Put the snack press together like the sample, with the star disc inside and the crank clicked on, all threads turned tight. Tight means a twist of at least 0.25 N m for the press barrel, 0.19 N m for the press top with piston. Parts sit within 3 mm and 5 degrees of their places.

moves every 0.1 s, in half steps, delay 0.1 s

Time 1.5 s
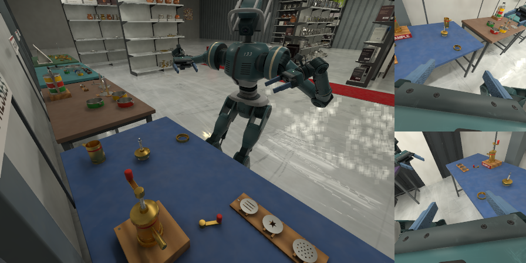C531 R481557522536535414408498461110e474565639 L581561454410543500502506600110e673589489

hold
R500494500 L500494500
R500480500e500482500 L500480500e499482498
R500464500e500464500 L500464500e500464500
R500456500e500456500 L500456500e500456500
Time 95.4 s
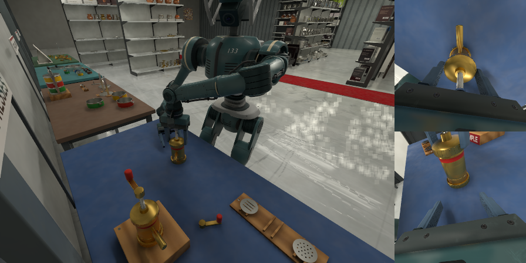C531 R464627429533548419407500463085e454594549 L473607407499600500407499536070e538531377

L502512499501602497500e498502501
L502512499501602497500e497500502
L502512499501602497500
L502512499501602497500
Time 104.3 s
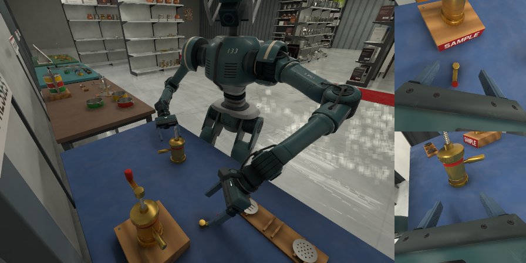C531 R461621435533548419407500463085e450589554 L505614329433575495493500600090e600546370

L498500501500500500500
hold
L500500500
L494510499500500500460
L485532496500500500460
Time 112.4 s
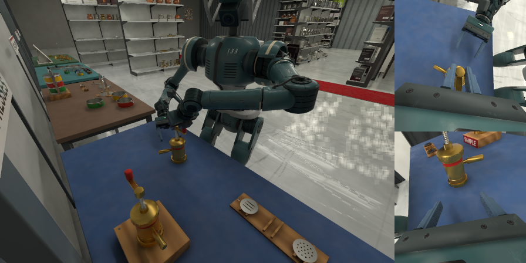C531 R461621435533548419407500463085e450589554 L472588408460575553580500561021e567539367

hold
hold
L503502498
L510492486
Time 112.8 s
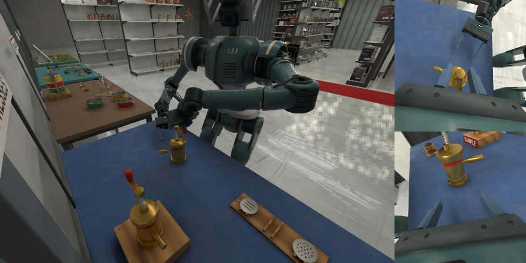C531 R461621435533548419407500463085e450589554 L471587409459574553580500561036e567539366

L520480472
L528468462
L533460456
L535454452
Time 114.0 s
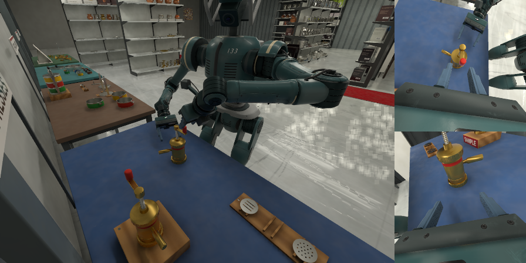C531 R461621435533548419407500463085e450589555 L486574390459574553580501561036e583535366

hold
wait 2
L499500498
hold
hold
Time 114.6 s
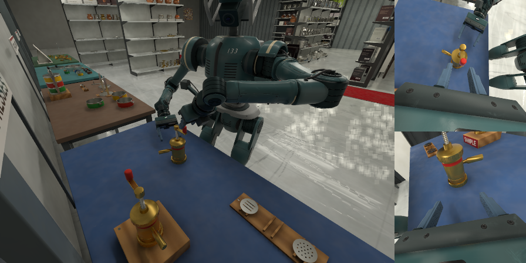C531 R461621435533548419407500463085e450589554 L486574389459574553580500561036e583535366

hold
hold
hold
hold
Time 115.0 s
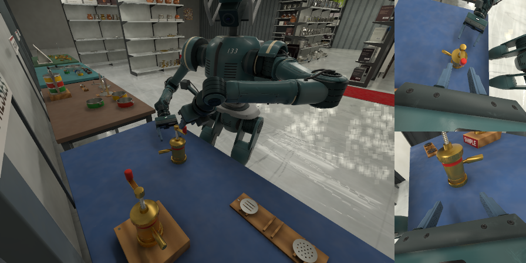C531 R461621435533548419407500463085e450589555 L486574389459574553580500561036e583535366

hold
hold
hold
hold
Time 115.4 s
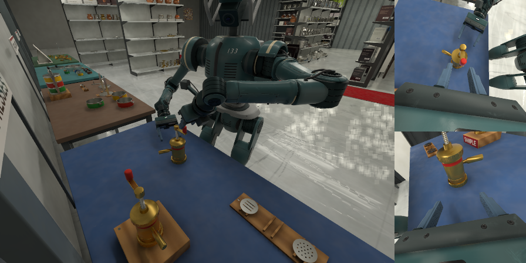C531 R461621435533548419407500463085e450589555 L486574389459574553580500561036e583535366

done
